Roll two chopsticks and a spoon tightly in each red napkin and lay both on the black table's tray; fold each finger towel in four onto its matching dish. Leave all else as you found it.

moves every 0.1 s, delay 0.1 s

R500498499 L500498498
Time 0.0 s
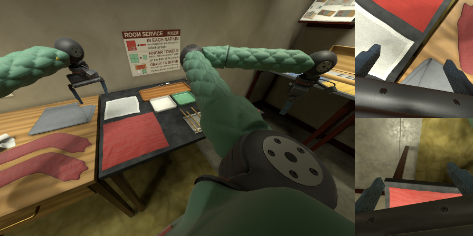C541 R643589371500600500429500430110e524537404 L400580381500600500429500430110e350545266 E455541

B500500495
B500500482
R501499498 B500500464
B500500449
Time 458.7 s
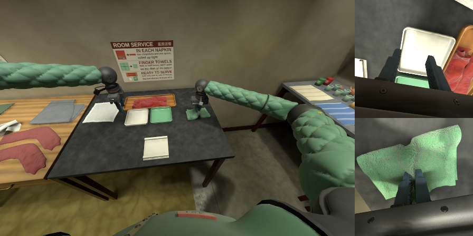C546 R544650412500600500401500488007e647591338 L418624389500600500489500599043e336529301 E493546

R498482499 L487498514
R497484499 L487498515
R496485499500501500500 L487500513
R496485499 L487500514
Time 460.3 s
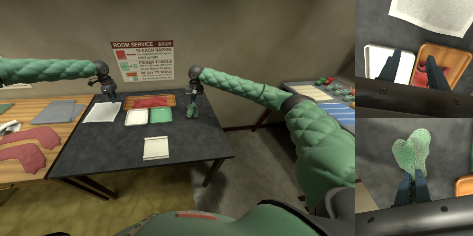C546 R531631411500600499401500490007e639585346 L398626413500600500489500599043e339532306 E493546

R480497498 L492499510
R481497498 L492499510
R483497498 L494500508
R485497498 L495500507
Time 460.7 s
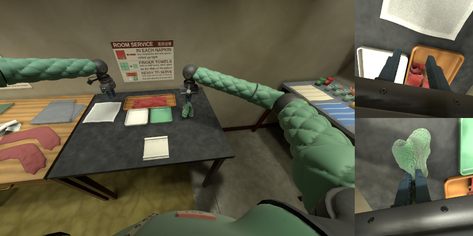C546 R523630411501600499401500490007e633586350 L394626418500600500489500599043e341533308 E493546

R488498498 L496499505
R492498499 L497498504e509502511
R497498499
hold
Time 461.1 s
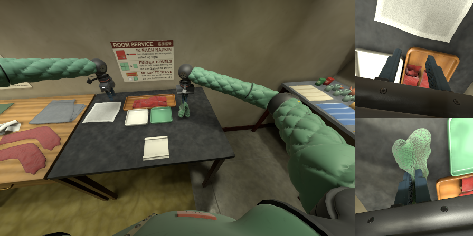C546 R518629411501600499401500490007e629587352 L392626420500600500489500599043e342533309 E493546

hold
hold
hold
hold
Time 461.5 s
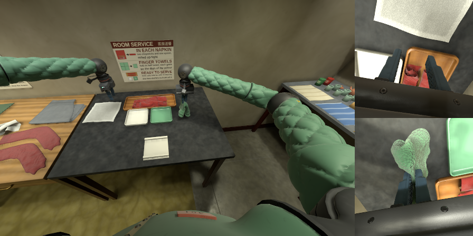C546 R517629411500600499401500490007e629587352 L392626421500600500489500599043e342533309 E493546

L502498499
hold
hold
hold
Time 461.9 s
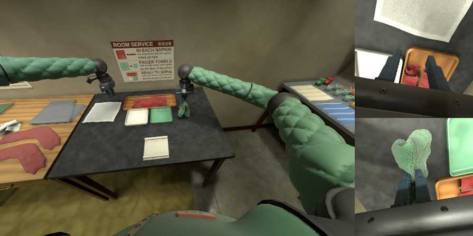C546 R518629411500600499401500490007e629587352 L392626421500600500489500599043e342533309 E493546

hold
L501498499
hold
hold
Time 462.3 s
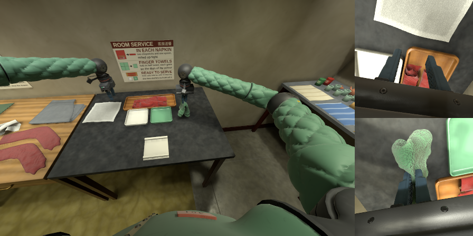C546 R517629411500600499401500490007e629587352 L392626421500600500489500599043e342533309 E493546

R499499499501500500500
R497499499
R494500499501500499500e489499506
R491500499500500498500
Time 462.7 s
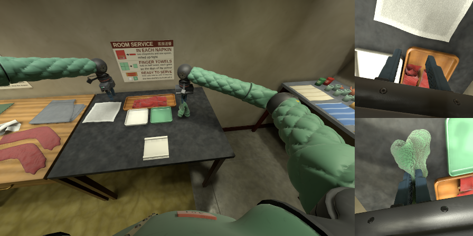C546 R516629411501600500401501490007e628587352 L392626421500600500489500599043e342533309 E493546

R488501499500500498500
R487502499501500498500
R487502499501500497500
R486501498501500497500
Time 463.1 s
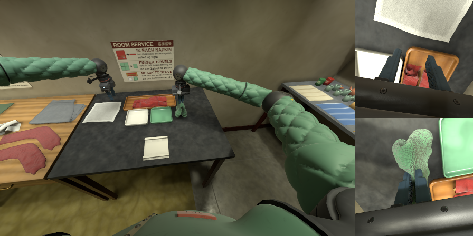C546 R511630411504600501401504490007e624586355 L392626421500600500489500599043e342533309 E493546

R487501498501500497500
R487501498501499498500
R487502499501499497500
R487503499501500496500
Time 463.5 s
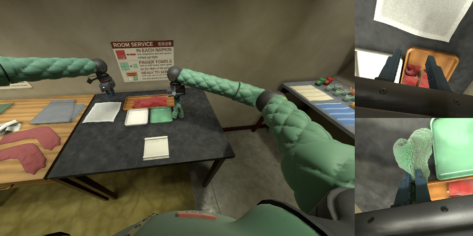C546 R506632410508600502401508489007e618587358 L392626421500600500489500599043e342533309 E493546

R486503498500500495500
R487504497500500494500
R488504497501500494500
R488504498501500494500e477491510
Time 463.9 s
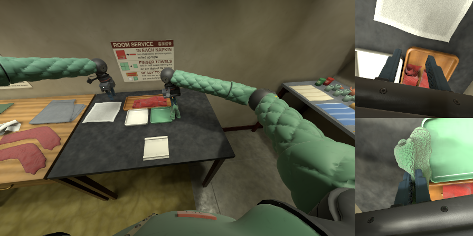C546 R500634410515599502402516489007e610587361 L392626421500600500489500599043e342533309 E493546

R488504497501500494500e477481512
R488504498501500494500e475482512
R488505497501500494500e475486510
R488505498501500495500e474485510
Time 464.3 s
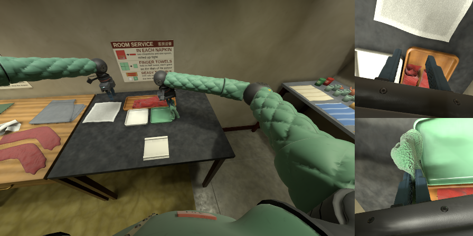C546 R494636409524597503404524489007e602580365 L392626421500600500489500599043e342533309 E493546

R489504498501500495500e474487509
R489506498501500495500e474494507
R489506497500500495500e472494507
R489506497500500495500e472488507
